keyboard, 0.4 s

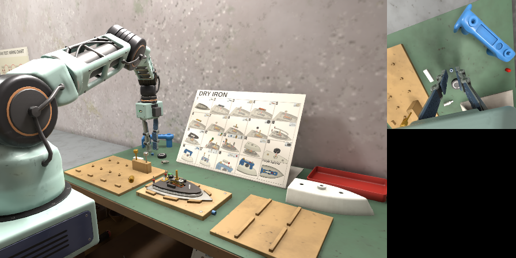R -179 323 1078, 0 100 0, 63 0 78, 25. Base. Camera 1204, 0 23 97, 100 2 0

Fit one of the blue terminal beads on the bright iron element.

> f13
